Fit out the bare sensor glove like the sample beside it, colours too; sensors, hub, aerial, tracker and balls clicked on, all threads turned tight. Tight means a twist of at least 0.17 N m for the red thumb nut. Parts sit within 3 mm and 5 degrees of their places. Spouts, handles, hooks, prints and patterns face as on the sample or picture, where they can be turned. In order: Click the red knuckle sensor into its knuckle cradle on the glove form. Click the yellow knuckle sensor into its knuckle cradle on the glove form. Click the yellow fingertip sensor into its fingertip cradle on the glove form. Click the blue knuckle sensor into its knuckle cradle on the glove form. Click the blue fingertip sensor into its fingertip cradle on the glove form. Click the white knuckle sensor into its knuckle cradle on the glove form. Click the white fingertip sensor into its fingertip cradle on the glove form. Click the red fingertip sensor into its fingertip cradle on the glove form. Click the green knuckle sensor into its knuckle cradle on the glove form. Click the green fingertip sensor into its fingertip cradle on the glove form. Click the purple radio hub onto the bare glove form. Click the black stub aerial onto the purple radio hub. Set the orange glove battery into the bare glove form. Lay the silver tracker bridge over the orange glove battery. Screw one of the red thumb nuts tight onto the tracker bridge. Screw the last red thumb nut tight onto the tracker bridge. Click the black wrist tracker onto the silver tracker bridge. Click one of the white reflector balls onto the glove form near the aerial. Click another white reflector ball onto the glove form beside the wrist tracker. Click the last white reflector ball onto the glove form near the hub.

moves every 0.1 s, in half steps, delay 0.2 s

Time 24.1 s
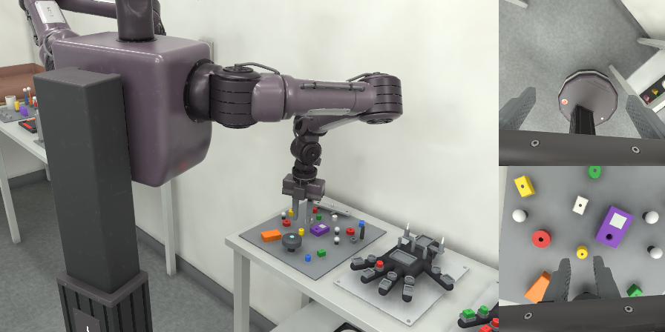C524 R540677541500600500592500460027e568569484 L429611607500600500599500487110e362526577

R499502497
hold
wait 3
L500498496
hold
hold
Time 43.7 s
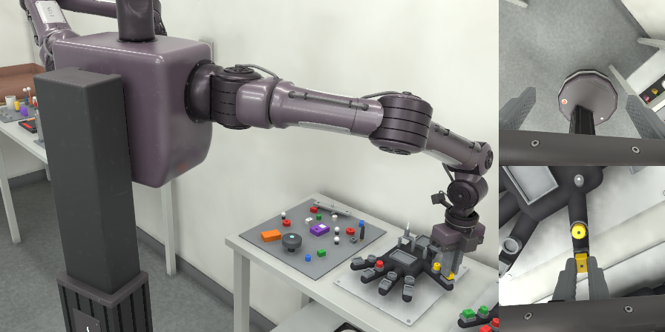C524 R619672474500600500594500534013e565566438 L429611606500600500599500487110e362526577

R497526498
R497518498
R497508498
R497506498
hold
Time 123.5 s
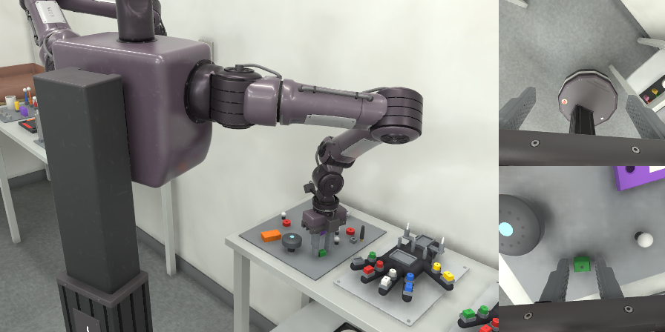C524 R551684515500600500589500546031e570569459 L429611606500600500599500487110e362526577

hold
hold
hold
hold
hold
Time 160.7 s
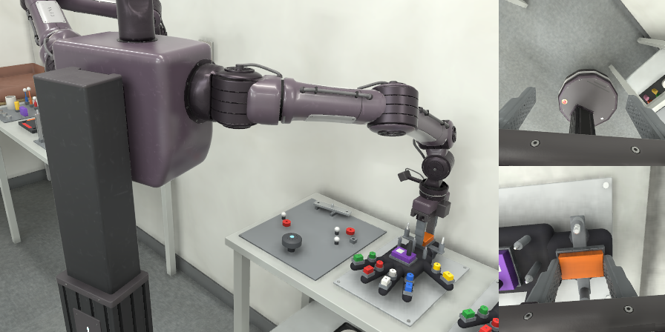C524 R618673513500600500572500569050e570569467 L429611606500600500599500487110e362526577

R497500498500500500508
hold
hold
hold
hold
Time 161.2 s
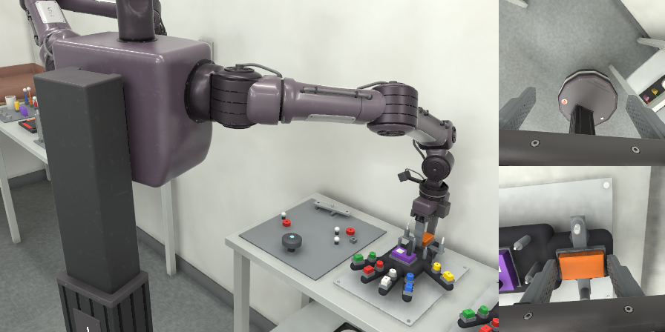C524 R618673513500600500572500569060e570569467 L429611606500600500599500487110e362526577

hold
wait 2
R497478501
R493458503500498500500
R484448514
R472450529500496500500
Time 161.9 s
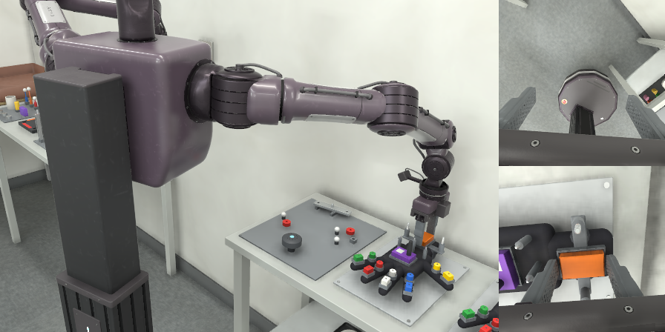C524 R618670513500600500572500569058e570567465 L430611606500600500599500487110e362526577

R460460548500494500500
R448470562500494500477
R440478571500494500500
R435484575500494500500
R434490576500494500500e496494554 Le503500502
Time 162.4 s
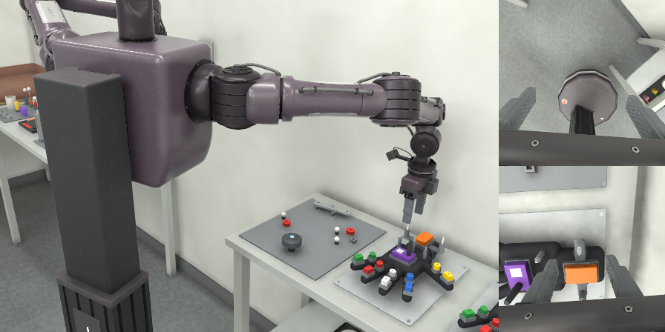C524 R608660525500600500569500572058e570564468 L429611606500600500599500487110e362526577

R433494578500494500500
R432496580500494500500
R433500578500492500500
R433504578500492500500
R434508576500494500500
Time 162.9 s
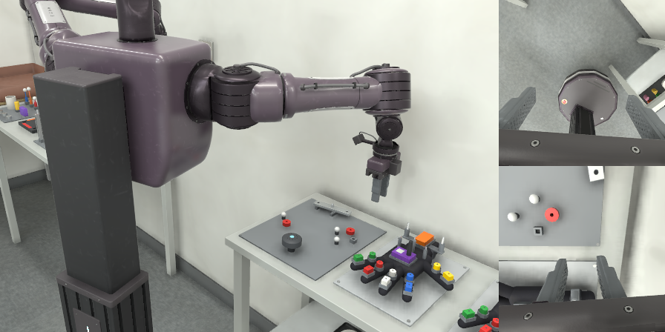C524 R590658547500600500564500577035e568563483 L429611606500600500599500487110e362526577

R435514575500494500500
R440524571500494500500
R448532562502494501500
R458540547502494501500e467522559
R474544529e470520543
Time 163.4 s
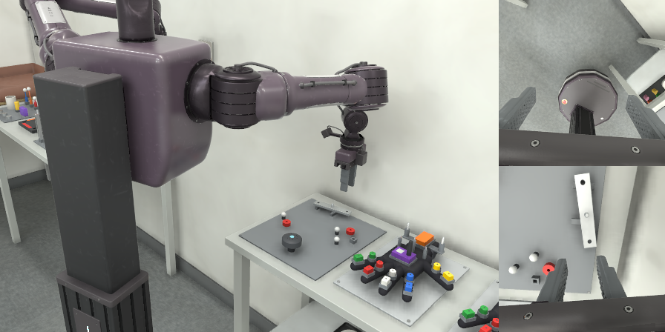C524 R573663569500600500559500580035e561568502 L429611606500600500599500487110e362526577

R488544511501498498500
R496536502
R499526497
hold
R499502497
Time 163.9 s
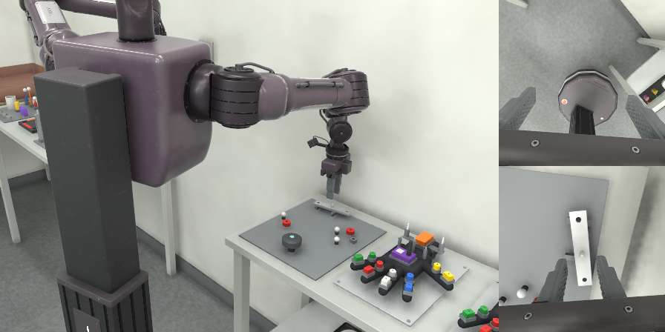C524 R568674575500600500557500582035e556573508 L429611606500600500599500487110e362526577

hold
hold
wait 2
R502498494
hold
hold
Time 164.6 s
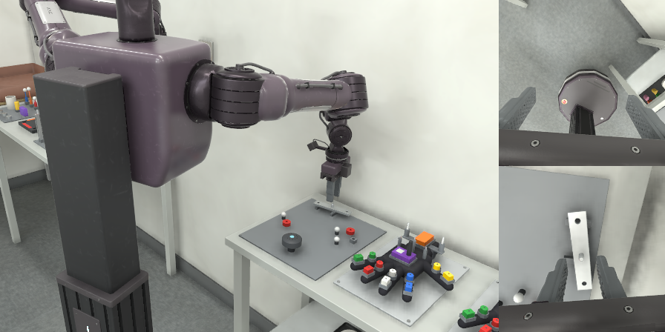C524 R568675574500600500557500582035e556573508 L429611606500600500599500487110e362526577

hold
R498520496
R498540496500498500500
R499542497
R500530500
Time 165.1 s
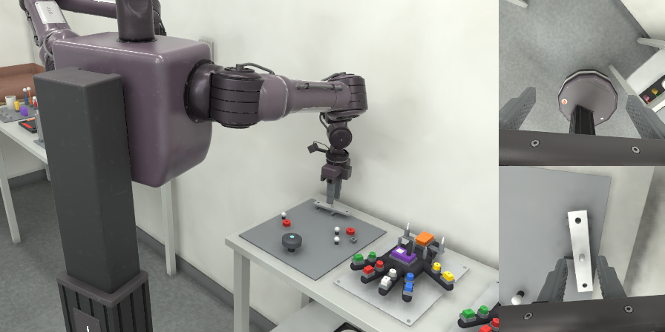C524 R568680574500600500557500582035e555576509 L429611606500600500599500487110e362526577

R499514497
hold
hold
R499498497500500500465
hold
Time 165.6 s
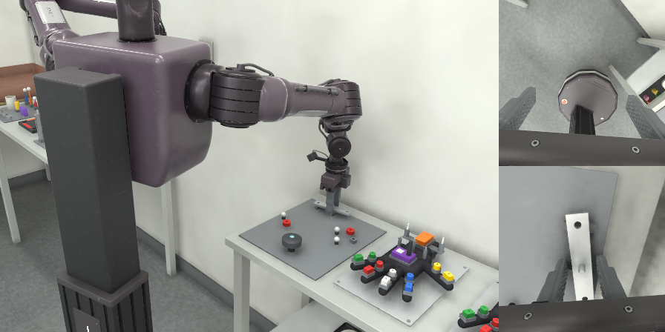C524 R568684574500600500557500582035e554578510 L429611606500600500599500487110e362526577

hold
hold
hold
hold
hold
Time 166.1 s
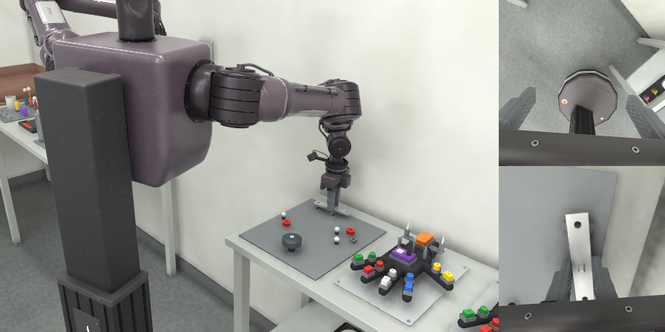C524 R569684574500600500557500582022e553579510 L429611606500600500599500487110e362526577

hold
R499476497
R500454496500502500500
R504440491500504500500
R508432484500504500500
R518426471500504500500
R530428457500506500500
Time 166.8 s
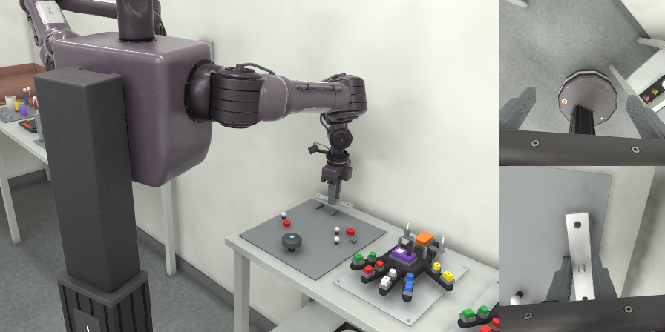C524 R569674573501600500558500581022e558572506 L429611606500600500599500487110e362526577

R543438440499506502500
R554450428499506502500e526470441
R561464420500508500500e527476436
R565476418500508500500e521488438
R566488416500506500500e515496440
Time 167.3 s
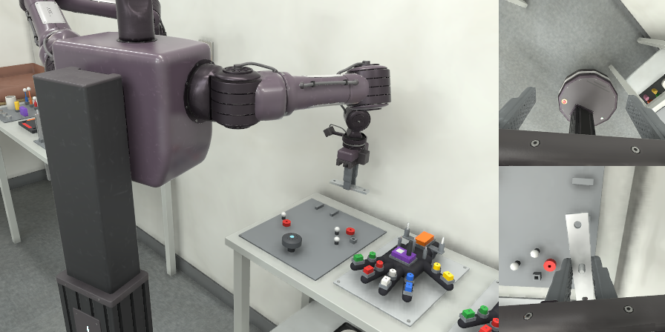C524 R581657559500600500563500578022e567563488 L429611606500600500599500487110e362526577

R566494416500506500500e511494445
R564498415500506500500
R564500415500506500500
R563502417500506500500
R562504419498508499500
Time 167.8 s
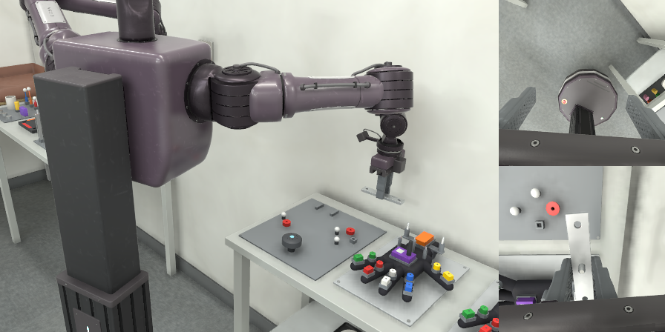C524 R600655536500600500567500574022e570562471 L429611606500600500599500487110e362526577

R558506425498506499500
R549510434500504500500
R537516450501504498500
R526522464499504497500
R512522482
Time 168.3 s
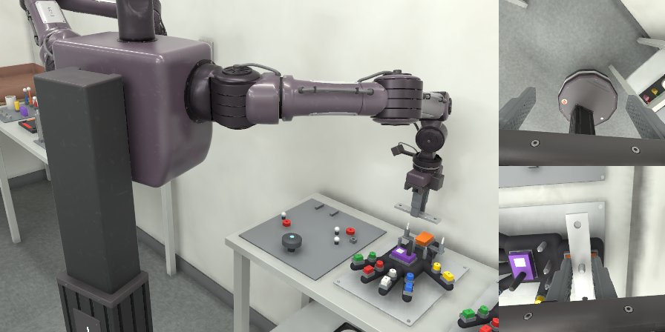C524 R616658516500600500571500570022e570564462 L429611606500600500599500487110e362526577

R502520494
R497512501
hold
hold
hold
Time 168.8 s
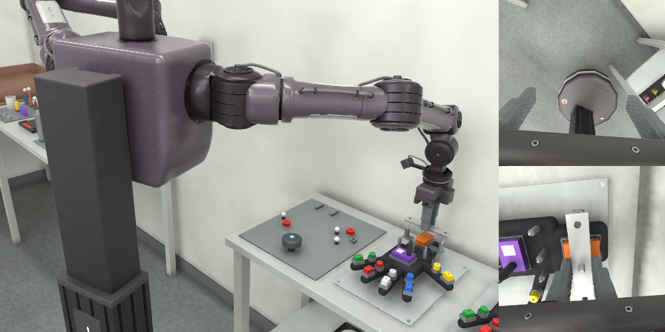C524 R619663513500600500572500569022e570565463 L429611606500600500599500487110e362526577

hold
hold
R496496502
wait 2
R496496500
hold
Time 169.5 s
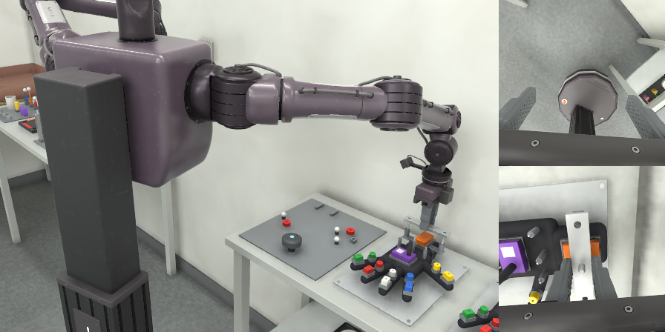C524 R619663513500600500572500569022e570565463 L429611606500600500599500487110e362526577

hold
R497504498
R497508498
R497510498
R498508499
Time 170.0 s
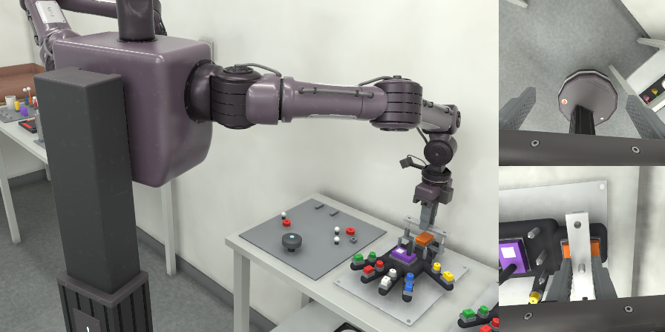C524 R618664513500600500572500569022e570566464 L429611606500600500599500487110e362526577

hold
hold
R497498498
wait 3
R496508500
R496518500
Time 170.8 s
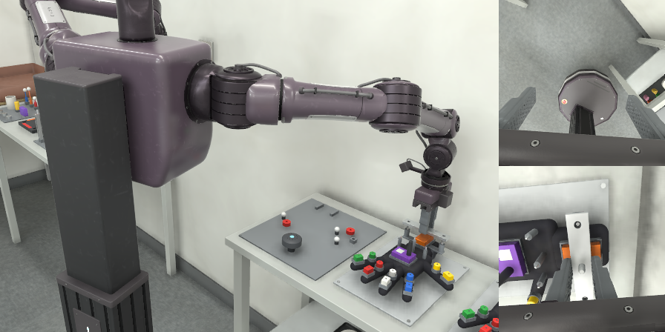C524 R618666513500600500572500569022e570566464 L429611606500600500599500487110e362526577

R498518499
R498514499
hold
hold
hold
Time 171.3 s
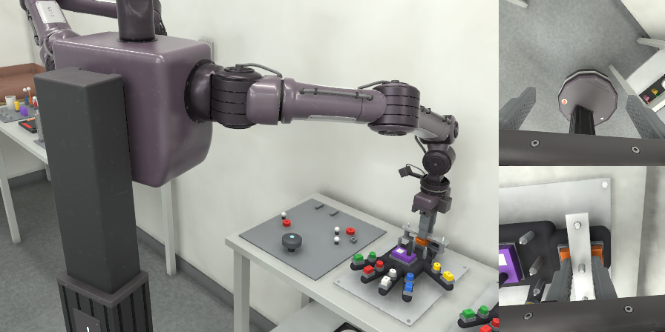C524 R618670513500600500572500569022e570568465 L429611606500600500599500487110e362526577

R498500499500500500510
R498500499500500500508
R497500498
hold
hold
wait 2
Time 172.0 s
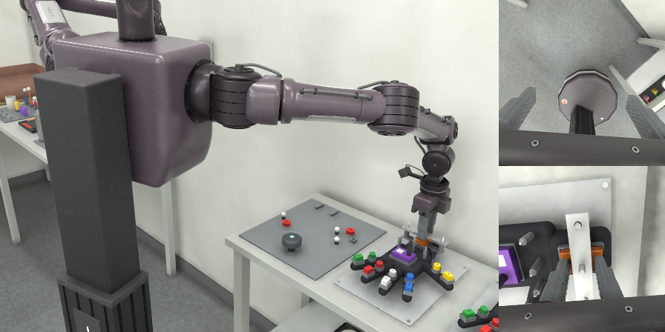C524 R618670513500600500572500569030e570568465 L429611606500600500599500487110e362526577

hold
R497478501
R494458501
R483452508e502474494
R466456519e499478494
R448468533e499488497
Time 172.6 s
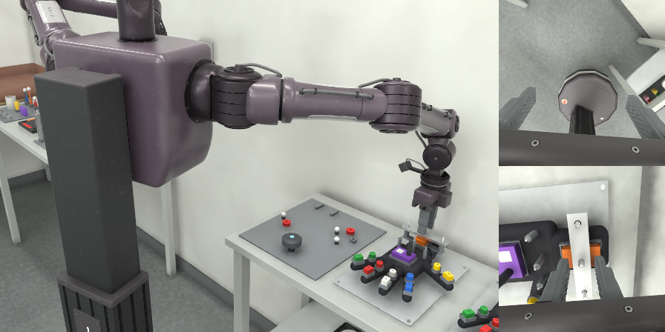C524 R617664514500600500572500569030e570565463 L430611606500600500599500487110e362526577

R432482542499500502506
R424490551
R417494556
R414500556
R415508555
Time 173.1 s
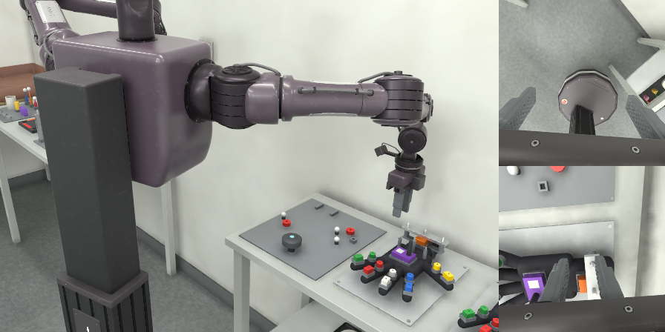C524 R599659526500600499572500569036e570563463 L429611606500600500599500487110e362526577

R420522551
R428534549e498510551
R443548537
R462554526
R478556512
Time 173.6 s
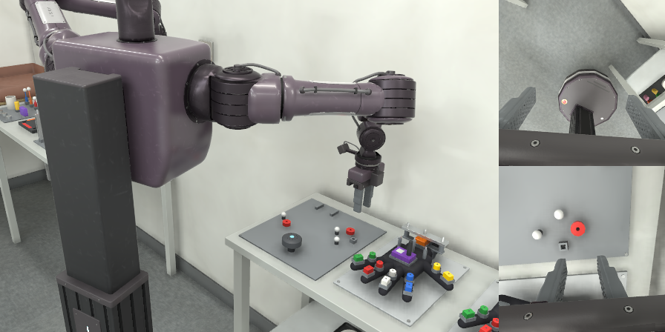C524 R579667540500600499572500569036e570566473 L429611606500600500599500487110e362526577

R491548503
R497536498
R499524497
R499510497
R498502499
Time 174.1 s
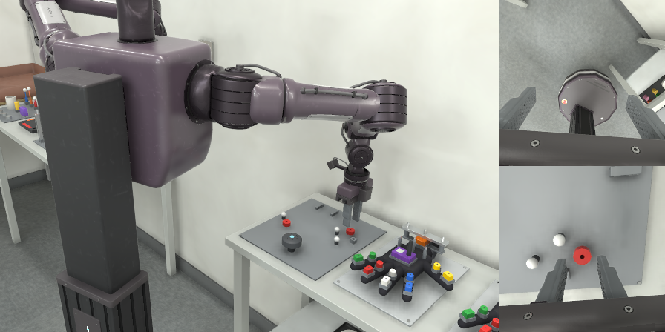C524 R576679542500600499572501569036e569572478 L429611606500600500599500487110e362526577

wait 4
R499498497
hold
R499498497
hold
hold
R501514498
R501530498
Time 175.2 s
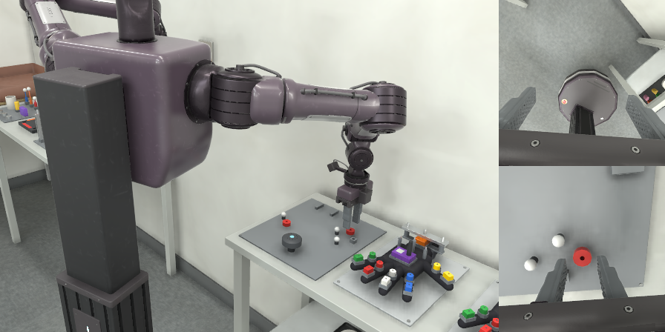C524 R576679542500600500572500569036e569572478 L429611606500600500599500487110e362526577

R498532499
R497522501
R497510498
hold
hold
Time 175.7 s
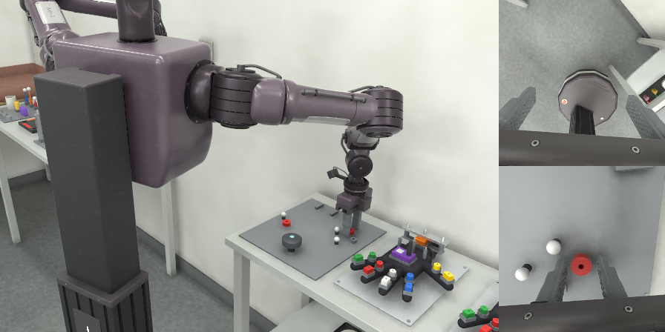C524 R576686542500600499572501569036e568575480 L429611606500600500599500487110e362526577

R499498497501500498464
hold
hold
hold
R498498499
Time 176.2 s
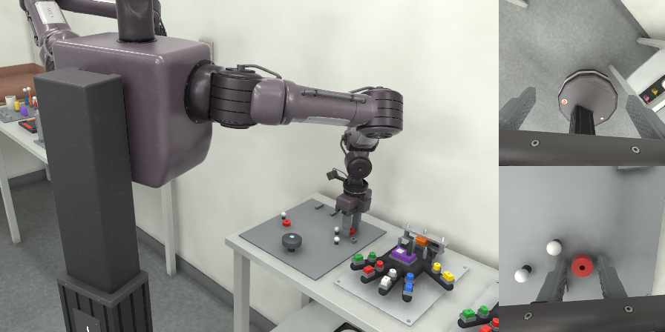C524 R576686541500600500572500569036e568575480 L429611606500600500599500487110e362526577

hold
hold
hold
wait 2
R498478499502496501500
R499456497502492501500
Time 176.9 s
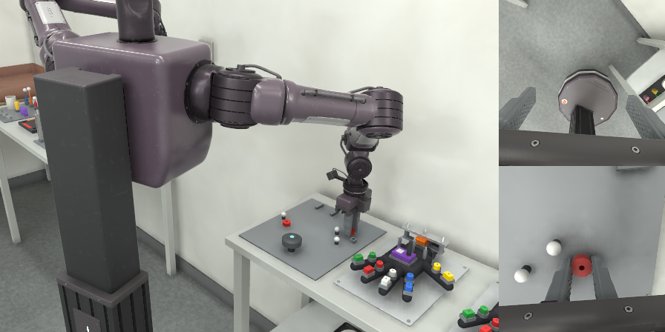C524 R576686542500600500572500569023e568575480 L429611606500600500599500487110e362526577

R503440495500486500500
R507432493498480499500e505466489
R517424485500474500500e506458483
R528420475500472500500
R545428463500470500500
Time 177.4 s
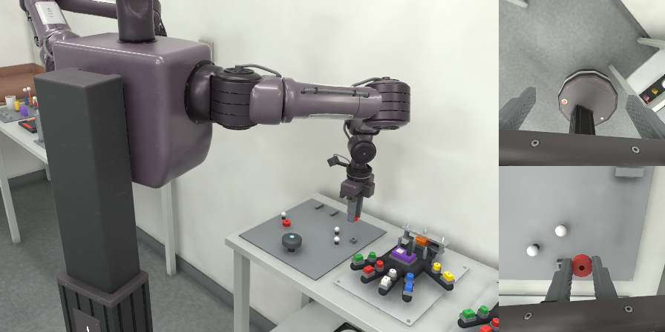C524 R579670540500600500560499580023e570566474 L429611606500600500599500487110e362526577

R560440451499466502500
R573456442500466500500
R578470438498466499500
R582486436498466499500
R583494437500466500500
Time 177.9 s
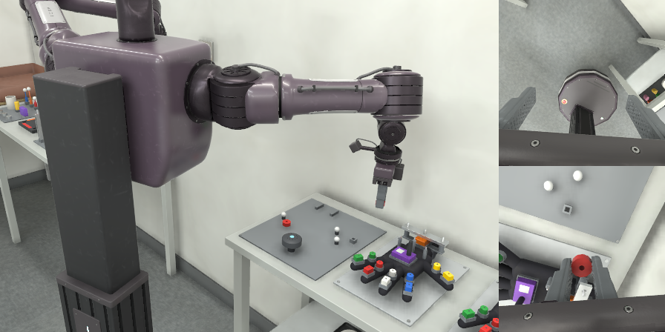C524 R596655527500600500532500595023e570561462 L429611606500600500599500487110e362526577

R582500436501466498500
R579502437499466497500
R570506443498468499500e504498517
R561510454500472500500e504496527
R547516464501478498500e501506524
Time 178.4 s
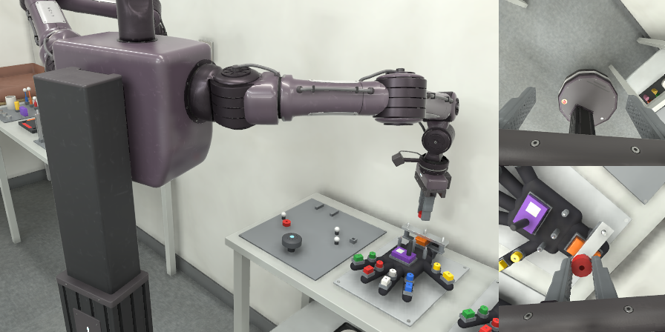C524 R619656510499600500501500600023e570561460 L430611606500600500599500487110e362526577

R532522476499482497500
R514524485
R502522494
R497512498
hold
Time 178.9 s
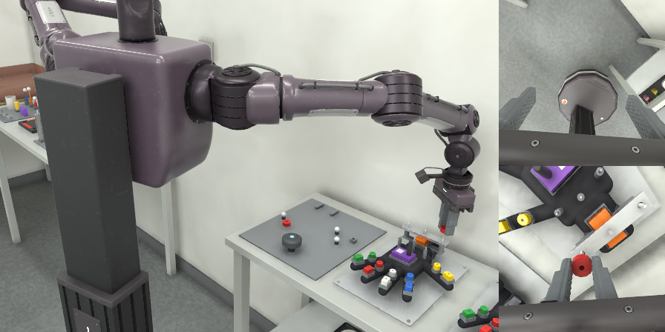C524 R627662504500600500488500599023e570563464 L430611606500600500599500487110e362526577

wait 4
R496498500
hold
R496496500
hold
hold
R498502499
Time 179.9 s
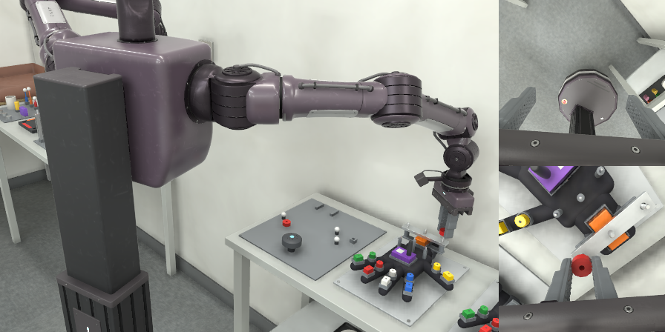C524 R627662504500600500488500599023e570563464 L429611606500600500599500487110e362526577

R498508499
R496510500
R496508500
R497512501
R497514501
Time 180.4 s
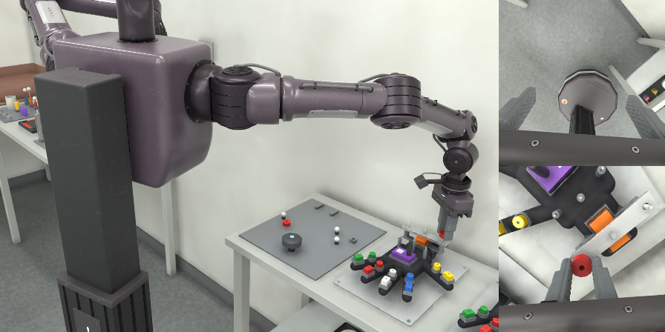C524 R627665504500600500488500599023e570564465 L429611606500600500599500487110e362526577

R497508498
R497504498
R497504498500498500500
hold
hold
